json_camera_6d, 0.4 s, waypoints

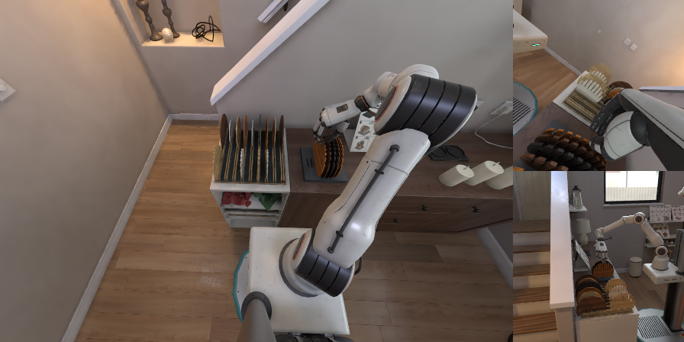R 320 -148 807, -2 52 86, -100 -6 1, 8, tips 21 51 177, 33 81 178, 9 81 178, -14 59 84, -31 57 77. Base. Camera 811, 0 -54 -84
{"arm": {"position": [0.320, -0.148, 0.807], "rotation": [-0.054, 0.854, -0.518, -0.998, -0.058, 0.009], "gripper": 0.008, "thumb": [0.021, 0.051, 0.177], "index": [0.033, 0.081, 0.178], "middle": [0.009, 0.081, 0.178], "ring": [-0.014, 0.059, 0.084], "little": [-0.031, 0.057, 0.077]}, "base": [0.000, 0.000, 0.000]}

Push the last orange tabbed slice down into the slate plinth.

{"arm": {"position": [0.317, -0.143, 0.816], "rotation": [-0.034, 0.841, -0.540, -0.998, -0.057, -0.025], "gripper": 0.009, "thumb": [0.021, 0.052, 0.176], "index": [0.033, 0.081, 0.178], "middle": [0.009, 0.082, 0.178], "ring": [-0.014, 0.057, 0.093], "little": [-0.030, 0.056, 0.083]}, "base": [0.000, 0.000, 0.000]}
